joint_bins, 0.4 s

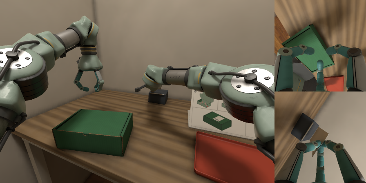R joints 123 -2 -123 56 -124 54 -118, 790 9 958, 93 2 -36, 36 1 93, 0, tips 0 -5 145, 4 5 145, -6 4 145. L joints 130 16 -122 31 -115 149 -51, 579 266 973, 0 0 -100, 100 -3 0, 35, tips 0 26 133, 22 -12 133, -22 -13 133. Torso joints 44. Base. Head 7 17. Camera 119 13 1123, 95 12 -30, 13 -99 0

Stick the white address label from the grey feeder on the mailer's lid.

155 127 133 184 116 148 163 67 128 128 128 128 128 128 128 128 128 127 126 126 123 128 130 124 63 128 128 128 128 128 128 128 128 128 128 128 128 128 128 128
